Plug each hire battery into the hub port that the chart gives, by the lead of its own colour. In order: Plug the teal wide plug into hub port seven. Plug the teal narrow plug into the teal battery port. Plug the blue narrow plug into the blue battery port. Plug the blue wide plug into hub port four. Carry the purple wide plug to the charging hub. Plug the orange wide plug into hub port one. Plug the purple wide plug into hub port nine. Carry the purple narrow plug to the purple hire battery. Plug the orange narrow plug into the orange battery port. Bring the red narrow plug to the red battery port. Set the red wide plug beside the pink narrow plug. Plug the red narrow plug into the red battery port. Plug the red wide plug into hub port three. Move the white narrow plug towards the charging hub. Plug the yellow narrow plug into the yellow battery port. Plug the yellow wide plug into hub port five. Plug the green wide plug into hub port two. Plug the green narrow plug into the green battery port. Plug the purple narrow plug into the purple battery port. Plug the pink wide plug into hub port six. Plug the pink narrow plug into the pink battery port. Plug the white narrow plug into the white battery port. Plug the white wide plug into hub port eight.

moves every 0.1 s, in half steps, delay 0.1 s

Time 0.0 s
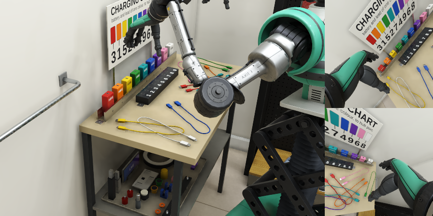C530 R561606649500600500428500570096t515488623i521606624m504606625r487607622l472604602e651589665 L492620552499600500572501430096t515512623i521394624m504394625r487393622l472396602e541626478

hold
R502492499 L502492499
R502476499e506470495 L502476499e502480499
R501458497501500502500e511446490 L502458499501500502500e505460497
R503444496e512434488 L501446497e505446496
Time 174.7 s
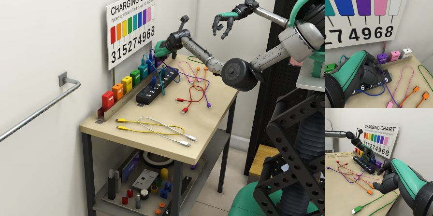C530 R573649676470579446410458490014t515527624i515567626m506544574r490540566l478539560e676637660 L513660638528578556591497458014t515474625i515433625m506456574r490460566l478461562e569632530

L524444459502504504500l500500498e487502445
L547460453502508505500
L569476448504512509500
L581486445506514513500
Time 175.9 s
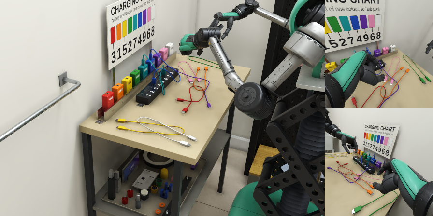C530 R573649676470579446410458490014t515527624i515567626m506544574r490540566l478539560e676637660 L538647617525578557584512446014t515474625i515433625m506456574r490460566l478461560e575640500

hold
R499500498504502498500t500502500i500497500 L495500485501502502500i500499500
R498502495510506498500t500508498i501491498m500500498r500500498l500501499 L488500468502504504500
R494506492520510496500t500503500i500497499m500499500r500500499 L480500443502506505500
R493508488525514493500t500499500i500502500m500500501r500500501l501500500 L473502422504508509500
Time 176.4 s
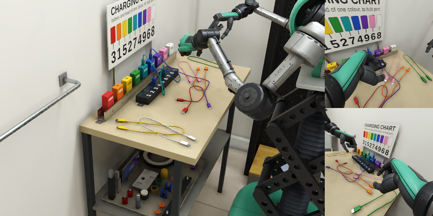C530 R573649676470580448409459490012t515528624i515566626m506544574r490540566l478539560e677637660 L538647615525579557583513446014t515474625i515433625m506456574r490460566l478461560e575639497

R491510484530518493500t500497501i499504501r500500501 L468502407505512511500
R491510484532518493500 L467502399505512511500
R489512485534518492500 L464500398505512511500
R489514485534518492500 L465502400505512511500
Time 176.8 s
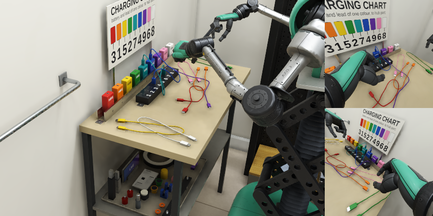C530 R571652674469591471406466493011t515529624i515565625m506544575r490540566l479539560e682636659 L531647595523579557577521440014t515474625i515432625m506456574r490460566l478461560e577632479

R489512485534518492500 L463502400505512511500
R489512485534516492500 L465502400505512511500
R487514486534516492500 L465502400506512513500
R487514486533516490500 L465502400506512513500
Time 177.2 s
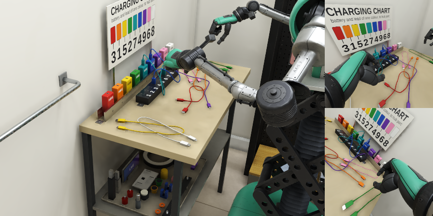C530 R568655672473596498404473498011t515529624i515565625m506544575r490540566l479539560e684635659 L523648574521579558570529435014t515474625i515432625m506456574r490460566l478461560e581621463

R487514486535514489500 L465502400505514511500
R488514488535514489500 L466500401505514511500
R488516488535514489500 L468500407505512511500
R488514488536514488500 L471502414505510511500
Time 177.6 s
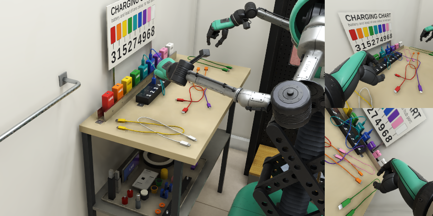C530 R566657670480596521402479502011t515529624i515565625m506544575r490540566l479539560e680638657 L516648555519579559562537431014t515474625i515432625m506456574r490460566l478461560e587618457

R487516486536512487500 L477502433503508507500
R485516487534512487500 L486502458502508504500
R486518489534512487500 L492500482499504503500
R486518489536510487500
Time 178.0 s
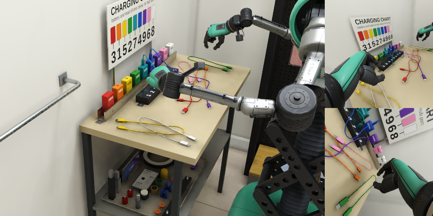C530 R564661668493587548401487508011t515529624i515565625m506544575r490540566l479539560e672642654 L510648538517578560554543428014t515474625i515432625m506456574r490460566l478461560e589620457

R488518488535508485500
R488518488533508486500
R489524490529508487500
R492532491526508491500
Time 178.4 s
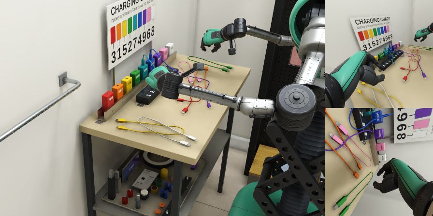C530 R561664666505573568401495513011t515529624i515565625m506544575r490540566l479539560e663645650 L510648537517578560554543428014t515474625i515432625m506456574r490460566l478461560e589620457

R496542495519504494500
R499546498513502494500
R499538498507502495500
R499524498504502498500
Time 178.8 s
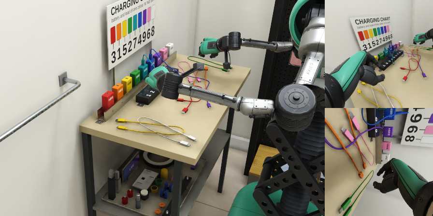C530 R561672665512562578401499516011t515529624i515565625m506544575r490540566l479539560e660647646 L510648537517579559554543428014t515474625i515432625m506456574r490460566l478461560e589620457

R500512500
hold
hold
hold
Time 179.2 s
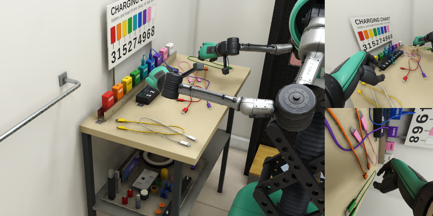C530 R560676665513560579401499517011t515529624i515565625m506544575r490540566l479539560e659648645 L510648537517579559554543428014t515474624i515432625m506456574r490460566l478461560e589620457

hold
R500508500
R500518500
R501530502
R501536502
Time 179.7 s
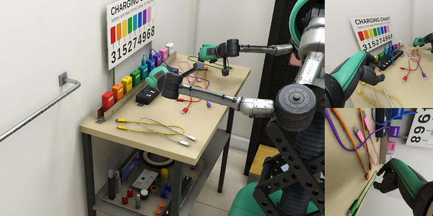C530 R560678665513560579401499517011t515529624i515565625m506544575r490540566l479539560e660648645 L510648537517579560554543428014t515474625i515432625m506456574r490460566l478461560e589620457

R500536500
R500528500
R500520500
R500516500
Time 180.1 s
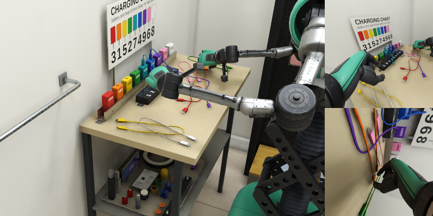C530 R560685665513560579401499517011t515529624i515565625m506544575r490540566l479539560e660649643 L510648537517579560554543428014t515474625i515432625m506456574r490460566l478461560e589620457

R500510500
R500506500
R500506500
L500500500
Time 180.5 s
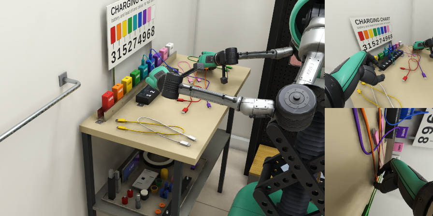C530 R560687665513560579401499517011t514529624i515565625m506544575r490540566l479539560e660649643 L510648537517578560554543428014t515474625i515432625m506456574r490460566l478461560e589620457

Rt501499500
Rt502499500
Rt501503500i500498500
Rt501504500i500496500
Ri500495500
Rt501504500i501494500
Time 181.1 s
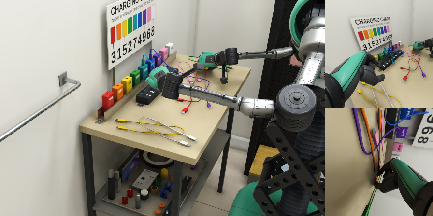C530 R560687665513560579401499517009t514530624i515564626m506544575r490540566l479539560e660649643 L510648537517578560554543428014t515474624i515432625m506456574r490460566l478461560e589620457

R503506501t501504500i501493499
Rt501504500i501492499
Rt501504500i501492499
Rt501504499i501492498
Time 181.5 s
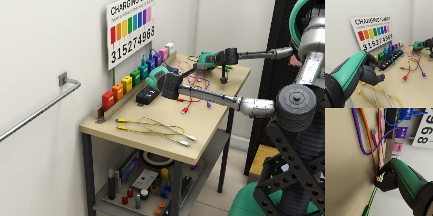C530 R560686665512560579401499517005t514533624i515562627m506544575r490540566l479539560e660649643 L510648537517578560554543428014t515474624i515432625m506456574r490460566l478461560e589620457

Rt502514495i503482493m500500497r500500498l500500498
Rt503523490i505473488r500500497l500500497
R504504500t503525489i505472487m500500497r500500497
R504498500t503525489i505472487m500500497r500500497l501500497
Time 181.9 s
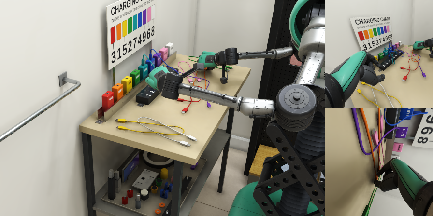C530 R560686665512560579401498517002t515535624i516560626m506544572r490540564l479539557e660649643 L510648537517578560554543428014t515474625i515432625m506456574r490460566l478461560e589620457

R503490501t503524490m500500497r500500497
R503484501m500500497r500500497l501501498
R501478502t503517494i502479491m500500497r500500497l500500498
R500474500t503510497i500486495m500500497l500500498
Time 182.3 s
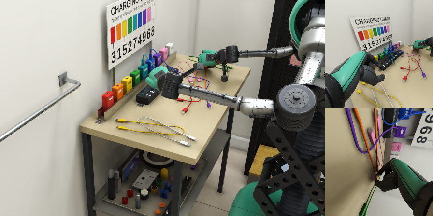C530 R561684665513560579401499517001t513535624i517560626m506544568r490540560l479540555e660649643 L510648537517579560554543428014t515474625i515432625m506456574r490460566l478461560e589620457

R500470500t504511497m500500497r500501497l500500498
R500478500i502487496m500500497l500501498
Rt502513496m500500497
Rm500501498r499501499l500501499
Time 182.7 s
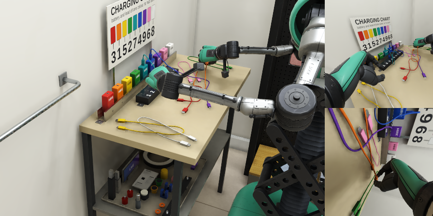C530 R561680665513560579401499517003t515533624i516559626m506544565r491541557l479540552e660648644 L510648537517579560554543428014t515474625i515432625m506456574r490460566l478461560e589620457

hold
hold
R498486495497500499500m500500499r500502499l500501499
R496470486
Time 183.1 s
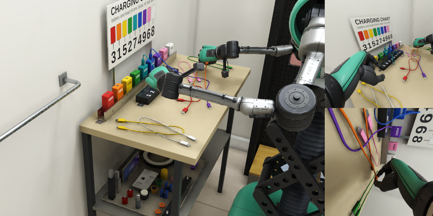C530 R561680665513560579401499517004t515534624i516559626m506545563r490541557l478541551e660648644 L510648537517579560554543428014t515474625i515432625m506456574r490460566l478461560e589620457

R492446477496500502500
R490430467495502502500
R487430455490502502500
R481442443488502503500
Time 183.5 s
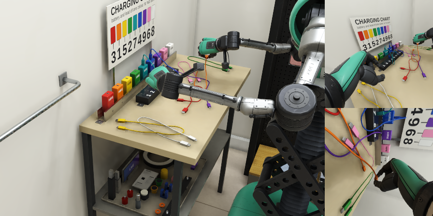C530 R559668660513564576402499517004t515534624i516559626m506545562r490543556l478542550e657649643 L510648537517579559554543428014t515474625i515432625m506456574r490460566l478461560e589620457

R476460430486502504500
R472478416484502503500e451506458
R472488410482504504500e449498468
R471494408482504504500e447494473
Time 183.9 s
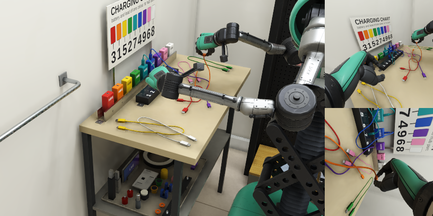C530 R553661644512572569402499519004t515534624i516559626m506545562r490543556l478542550e648650635 L510648537517579559554543428014t515474625i515432625m506456574r490460566l478461560e589620457

R469494409480504504500t501514495i502486495e451496463
R471496408480504504500t501513496i502487496
R471494408480502504500
R469492409481502506500
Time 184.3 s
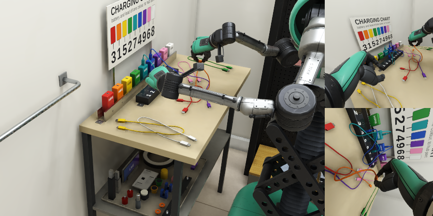C530 R548660626512580559402499522003t515534624i516560626m506545562r490543556l478542550e637649627 L510648537517579559554543428014t515474624i515432625m506456574r490460566l478461560e589620457

R470492411481502506500e453482468
R467494414480504504500e443470494
R454490429476504506500t502514496i503485495e435462506
R438486442471504508500t502517494i503483493e434456509
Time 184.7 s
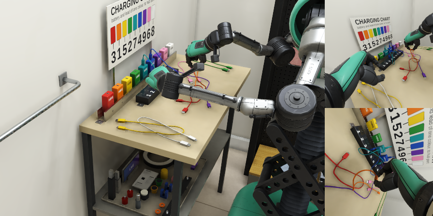C530 R540659604510589545403498525003t515534624i516560626m506545562r490543556l478542550e627645620 L510648537517579559554543428014t515474624i515432625m506456574r490460566l478461560e589620457

R421482460467504510500t502519493i503480492e434450514
R409476472464506512500t503522492i504478491e436442517
R403476479460506513500t503525490i504476490e440438517
R404476481460506513500t504527489i501473488e446438517
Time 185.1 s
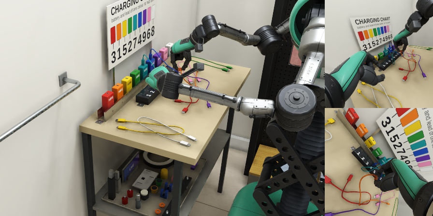C530 R522656595505597523404498529001t513536624i525557626m506545562r490543556l478542550e613635622 L510648537517579559554543428014t515474624i515432625m506456574r490460566l478461560e589620457

R412480484461506515500t509524490i494475487e457446517
R425486487462506517500t514523491e470460517
R442492493462506517500t516524490i503473487e486472523
R455498496462506517500e496482530
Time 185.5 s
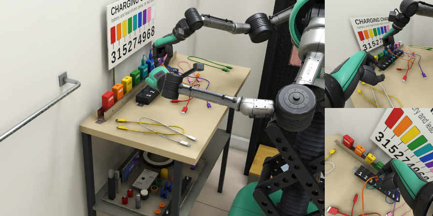C530 R505653590496600496406497534002t510535624i517559626m506545562r490543556l478542550e604623625 L510648537517579560554543428014t515474625i515432625m506456574r490460566l478461560e589620457

R460502498462506517500i504475488e501488532
R462506499462506517500t503528488e503492531
R464506498462504519500e504498524
R466506497464504518500t498527488e508508509
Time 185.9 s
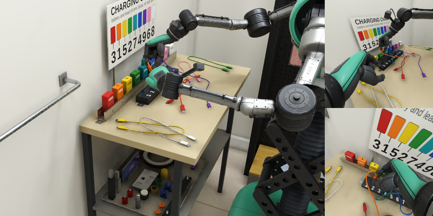C530 R497653589485595473408497538002t522534624i516559626m506545562r490543556l478542550e603620630 L510648537517579560554543428014t515474625i515432625m506456574r490460566l478461560e589620457

R472518497470504515500e510516498
R480528498475504513500
R489542500484504507500t499523490i504476489
R496552500489502505500t498516494i502482493e507514497
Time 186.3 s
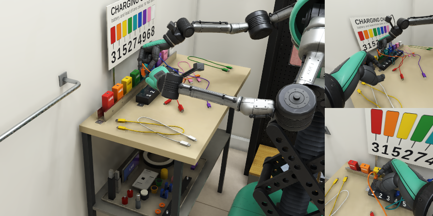C530 R490657587474584452409496542002t519535624i516560626m506545562r490543556l478542550e604622631 L510648537517579559554543428014t515474625i515432625m506456574r490460566l478461560e589620457

R498558501t498511496i502487496e504506500
R499554503495500504500t499512496e504506498
R501540502t501513496e503504497
R503528501498502501500e502502499
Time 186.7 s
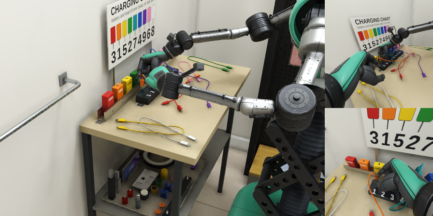C530 R489669587471581448410495543003t516534624i516560626m506545562r490543556l478542550e605624630 L510648537517579560554543428014t515474625i515432625m506456574r490460566l478461560e589620457

hold
hold
hold
R500500500
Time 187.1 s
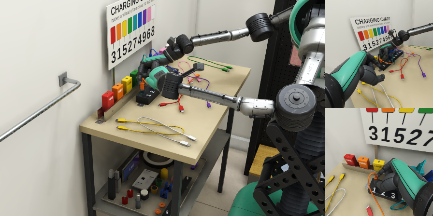C530 R490671587471580448410496543003t516534624i516560626m506545562r490543556l478542550e606624630 L510648537517578560554543428014t515474625i515432625m506456574r490460566l478461560e589620457

hold
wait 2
R502508499498498501500
R502518499497498503500
R502518499497498503500
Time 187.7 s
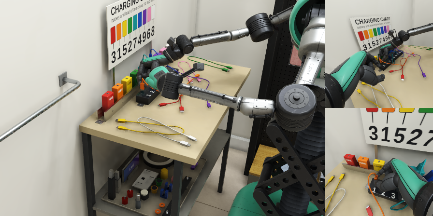C530 R490672587471580448410495543003t516534624i516560626m506545562r490543556l478542550e606624630 L510648537517579560554543428014t515474625i515432625m506456574r490460566l478461560e589620457

R502512499498498501500
R501510497500496500500
R499510498500494500500e492488501
R499510503500494500500t500514496i502485495e492486506
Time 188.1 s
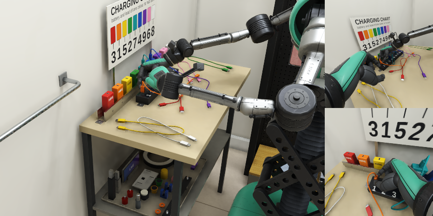C530 R490675587471579446409495541003t516534624i516560626m506545562r490543556l478542550e606625629 L510648537517579560554543428014t515474625i515432625m506456574r490460566l478461560e589620457

R501512508500496500500t500516495i503482494e495490509
R502512504499496498500t500519493i503480492
R500512500501496497500t500521492i504477491
Rt501524490i505475489
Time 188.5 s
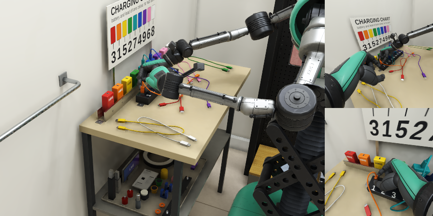C530 R490675587473579445408495538003t516534624i515560626m506545562r490543556l478542550e605622630 L510648537517579559554543428014t515474625i515432625m506456574r490460566l478461560e589620457

Rt501526489i505473488
hold
hold
Ri505473487
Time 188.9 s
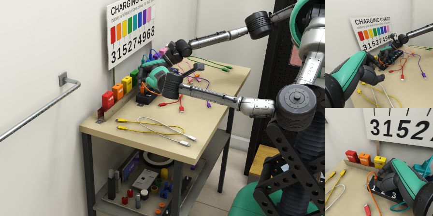C530 R490676587473579445407495537002t517535624i516559626m506545562r490543556l478542550e604622630 L510648537517579560554543428014t515474625i515432625m506456574r490460566l478461560e589620457

hold
hold
R501514497t502535482i507464480
R501518497500498500500t502537481i508463479
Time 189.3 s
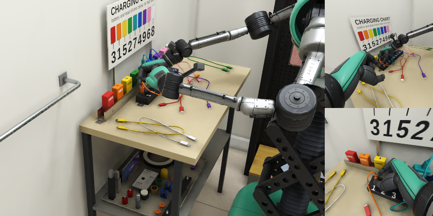C530 R490676587473579445407495537002t516535624i516559626m506545562r490543556l478542550e604622630 L510648537517579560554543428014t515474625i515432625m506456574r490460566l478461560e589620457

R503520501t502537480i508462478e496494500
R504524505e495492504
R503526501e496496500
R502520495501500497500e496498495
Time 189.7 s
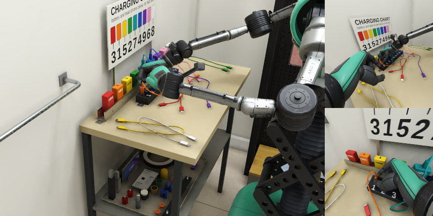C530 R490677587473578444407494536001t517536624i516560626m506545562r490543556l478542550e604621630 L510648537517579559554543428014t515474625i515432625m506456574r490460566l478461560e589620457

R504520498e497498497
R503522503e497498497
R501522502e498500495
R500522500
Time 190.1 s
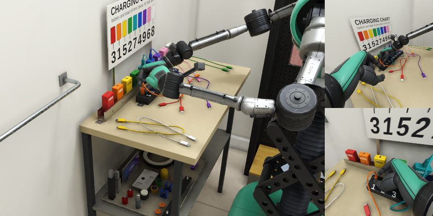C530 R490677587473578444407494536001t517536623i516560626m506545562r490543556l478542550e603620631 L510648537517579559554543428014t515474625i515432625m506456574r490460566l478461560e589620457

Rt504536481i508461477
hold
R502522499
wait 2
R501512497t502528487i506469485
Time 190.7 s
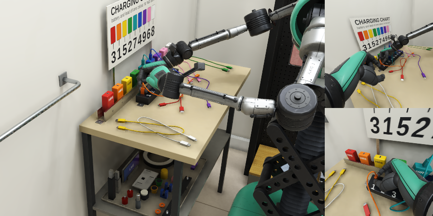C530 R490677587473578444407494536002t518536624i516559626m506545562r490543556l478542550e603619631 L511648537517579560554543428014t515474625i515432625m506456574r490460566l478461560e589620457

R501502497t500510497i501489497
R500500496t500499500i500501500
hold
R502498499t501499500i500502500
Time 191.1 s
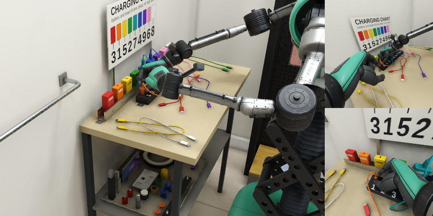C530 R490677587474579444407495536004t517534624i515560626m506545562r490543556l478542550e603619632 L510648537517579559554543428014t515474625i515432625m506456574r490460566l478461560e589620457

R503490503t501498500i500502500
R506476508t500495500i500504499m500500502r500499501l500499501
R510466513t499494500i500505499m500497504r500499502l501497503
R512456519t498495500m500500505r500498506l500499504
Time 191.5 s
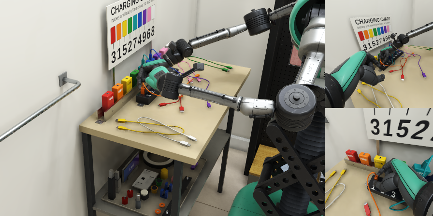C530 R491675587474579444407495536008t518531624i516564626m506545563r490543556l478541551e604619634 L510648537517578560554543428014t515474625i515432625m506456574r490460566l478461560e589620457

R516446521i499501500m500499507r500499504l500499503
R519434524m500500506l500500505
R526430524m500500502r500498503e516478556
R539434515501496502500i500499500m500500502r500498503l501500504
